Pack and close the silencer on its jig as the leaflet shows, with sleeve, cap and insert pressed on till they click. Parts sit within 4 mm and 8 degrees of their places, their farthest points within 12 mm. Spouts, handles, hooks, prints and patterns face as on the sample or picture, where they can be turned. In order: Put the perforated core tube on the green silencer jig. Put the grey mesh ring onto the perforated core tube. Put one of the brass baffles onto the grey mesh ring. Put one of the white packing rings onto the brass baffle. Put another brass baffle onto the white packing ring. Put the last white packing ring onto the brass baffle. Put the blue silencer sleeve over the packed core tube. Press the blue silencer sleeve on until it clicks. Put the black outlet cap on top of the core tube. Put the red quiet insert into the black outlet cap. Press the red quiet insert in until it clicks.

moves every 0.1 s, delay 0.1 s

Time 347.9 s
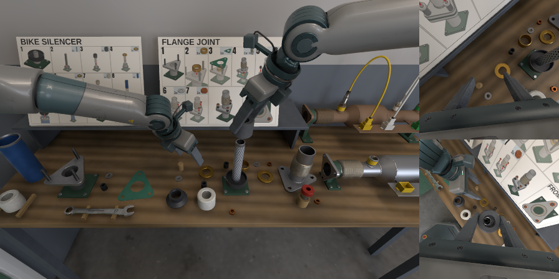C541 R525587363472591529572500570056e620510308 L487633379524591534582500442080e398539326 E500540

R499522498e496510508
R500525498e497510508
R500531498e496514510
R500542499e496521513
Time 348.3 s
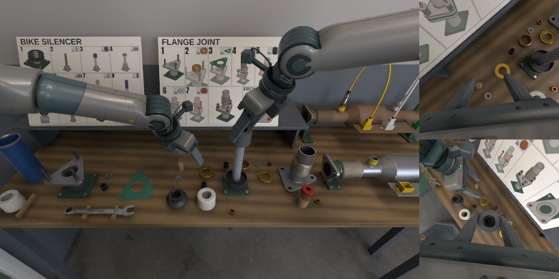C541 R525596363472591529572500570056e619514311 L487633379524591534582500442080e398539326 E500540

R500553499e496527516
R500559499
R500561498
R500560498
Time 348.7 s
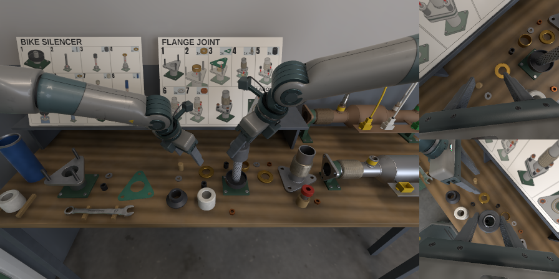C541 R525611363472591529572500570056e618520315 L487633379524591534582500442080e398539326 E500540

R500557498
R500547499e492530513
R500534499500500500524
R500518499
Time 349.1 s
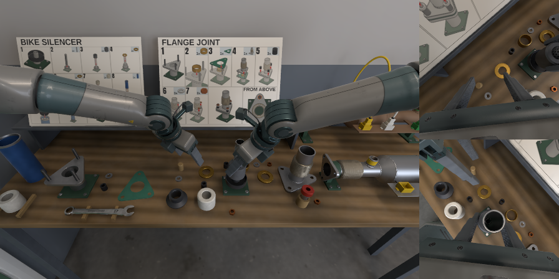C541 R525631363472591529572500570056e617533320 L487633379524591533582500442080e398539326 E500540

R500507498
hold
hold
hold
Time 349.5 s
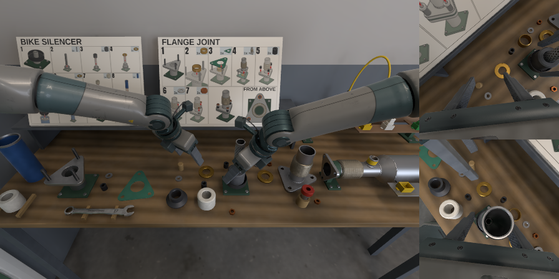C541 R525636363471591529572500570080e616535321 L487633379524591534582500442080e398539326 E500540

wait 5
R506488496500500499500 L507500499
R513476493499501499500 L515502499
R528464488498503497500 L523506499
R541459485496504496500 L527510499e526507512
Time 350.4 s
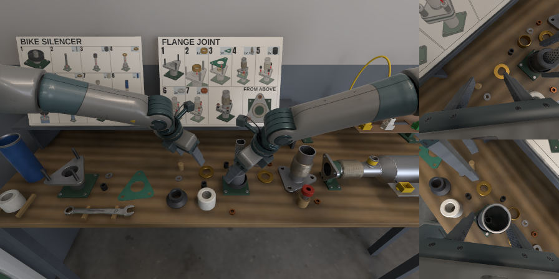C541 R527631362473592528572500569080e620531317 L490633379524591533582500442080e402540327 E500540

R552457486494505494500 L528514499
R556457490493506494500 L526516499
R559459497492506493500 L521516499
R560462504491506493500 L515514500500500500500
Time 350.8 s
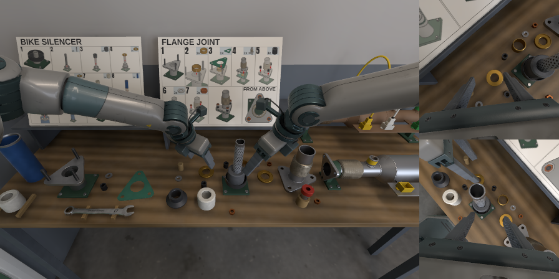C541 R542619358479594525576500566080e628523309 L498637379524591533582500442080e408542331 E500540

R559467514492506493500e521499480 L508509500
R556472521492506494500e516505487 L504504499
R546483523e508507495
R534492520496503497500
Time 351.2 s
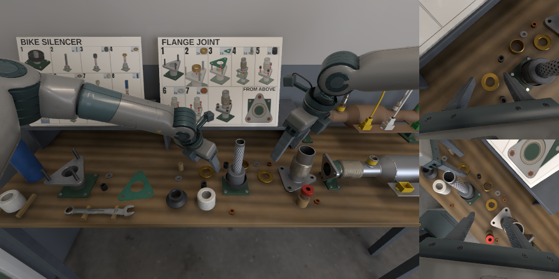C541 R561608362487598517580500560080e636522300 L502642379523591533582500442080e412545332 E500540

R518498512
R508499506
hold
hold
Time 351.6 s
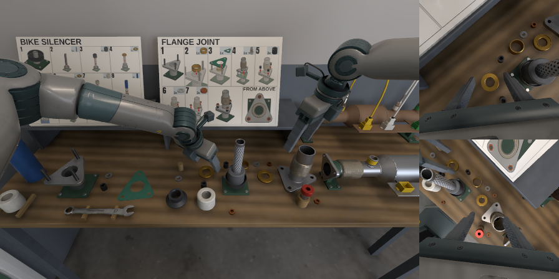C541 R570606367489598514581501558080e637523299 L502641379523591533582500442080e412545332 E500540

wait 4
L498499499
hold
hold
hold
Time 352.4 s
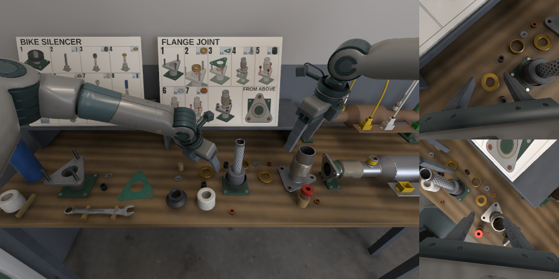C541 R571606367490598514581500558080e637523299 L502641379523591533582500442080e412545332 E500540

hold
L499509499
L499517498
L499522498
L500518498e504510502
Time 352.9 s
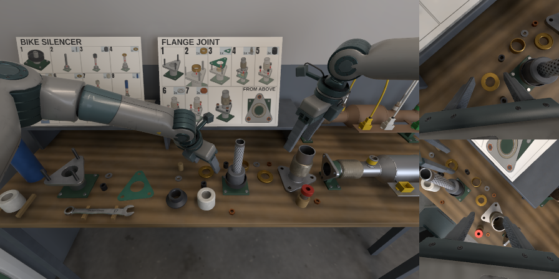C541 R571606367490598514581500558080e637523299 L502644379523591533582500442080e412547333 E500540

Le505506502
hold
L499500499
L499500499500500500460
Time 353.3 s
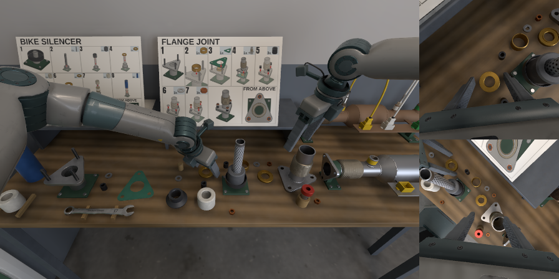C541 R571606367490598514581500558080e637523299 L502649379523591533582500442080e413549333 E500540

L499500499500500500460
L499499499500500500460
L499499499500500500490
L499499499500500500490
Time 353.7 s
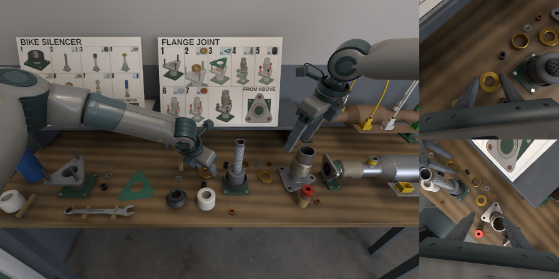C541 R571606367490598514581500558080e637523299 L502649379523591533582500442057e413550333 E500540

L499499499500500500490
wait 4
L500486499
L500471499500501500500
L501454499500502500500
L501444497500503500500e496465494
L503437497500504500500e496461492
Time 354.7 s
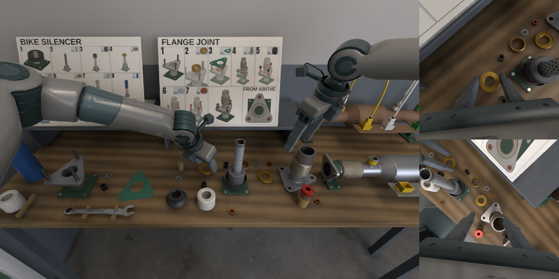C541 R571606367490598514581500558080e637523299 L502642379524591533581500442057e412545332 E500540

L505434495500504500500e497460491
L508434494500505500500e499463491
L511434492500505500500e501465491
L514435490500505500500e505467492
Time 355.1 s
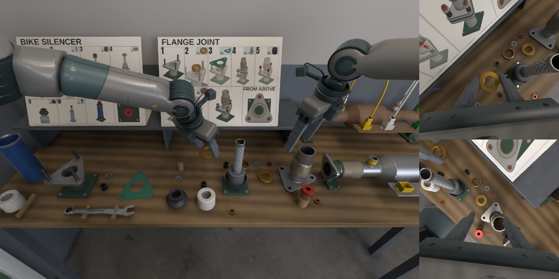C541 R571606367490598514581500558080e637523299 L503620378525591532578500438057e410531329 E500540

L519437487500505500500e509468492
L526441483500505500500
L533449479500505500500
L540463474500505500500
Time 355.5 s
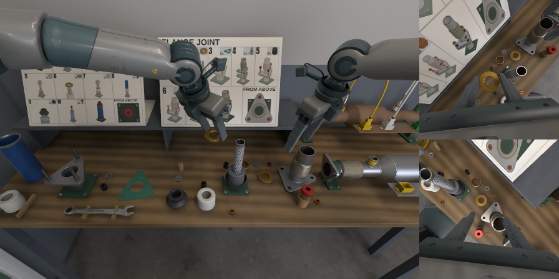C541 R571606367490598514581500558080e637523299 L510599374527591530575500433057e413520326 E500540

L544478472500504500500
L538494475500503500500
L529504481
L515507489
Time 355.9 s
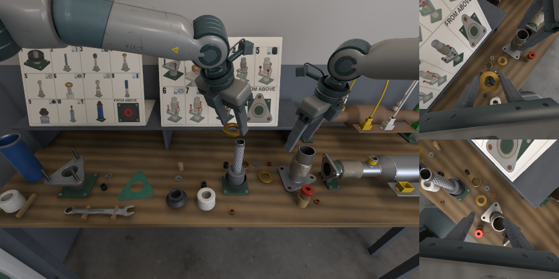C541 R571606367490598514581500558080e637523299 L523590366528592529571501430057e423513326 E500540

L506504494500501499500
hold
L499499499
hold
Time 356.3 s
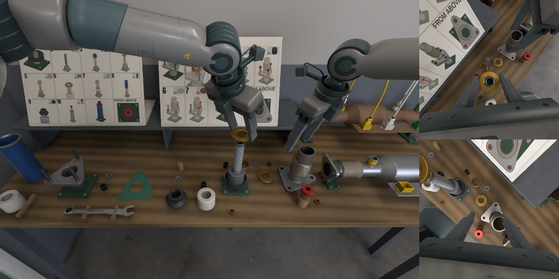C541 R570606367490598514581500558080e637523299 L527592363529591529570500429057e426514327 E500540

hold
L499507499
L499515499e503508504
L499519499e503508504
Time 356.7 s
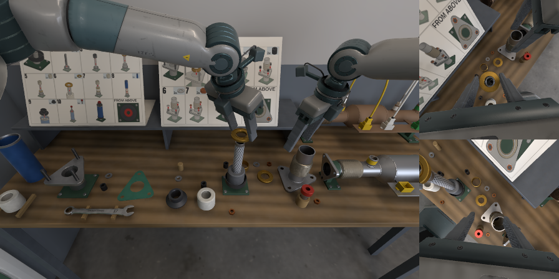C541 R570606367490598514581500558080e637523299 L528593363529591529570500429057e426514327 E500540

L499519499
L499523499
L499532498
L499543498
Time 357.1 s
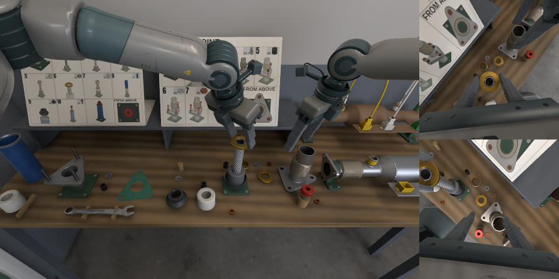C541 R570606367490598514581500558080e637523299 L527601363529591529570500429057e427517329 E500540

L499550499
L499554499
L499551499e507531510
L499541498
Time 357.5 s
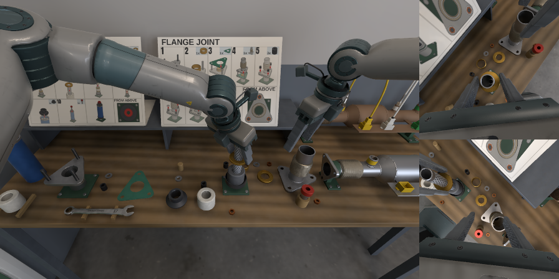C541 R570606367490598514581500558080e637523299 L528618363529591529570500429057e428526332 E500540

L499529499500500500523
L499516498
hold
hold
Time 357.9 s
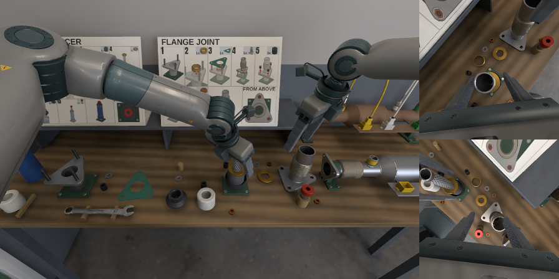C541 R570606367490598514581500558080e637523299 L528628363529592528570500429080e430533334 E500540

hold
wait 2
L493492495
L485487490
L469491479
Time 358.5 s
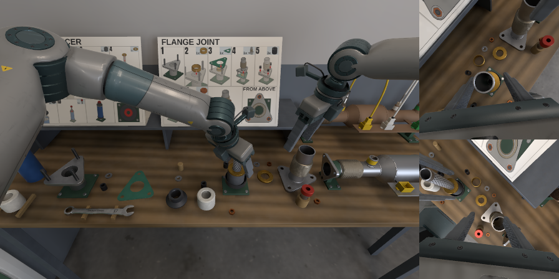C541 R570606367490598514581500558080e637523299 L527628363528592528570500429080e430533334 E500540

L456502470e459496491
L447513464e453504490
L447518464e453510490
L457519469e461513492
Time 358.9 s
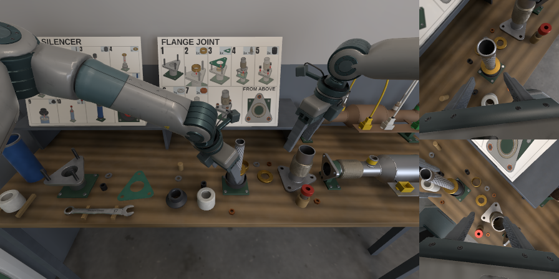C541 R570606367490598514581500558080e637523299 L515627355529591529570500429080e418531331 E500540

L469517477e472512494
L483511487e486509497
Le494505499
hold
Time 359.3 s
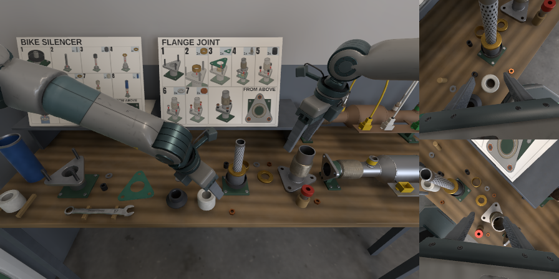C541 R571606368490598514581500558080e638523300 L503633346529591529570500429080e407535329 E500540

L499500499
hold
hold
L499508498
L499518498
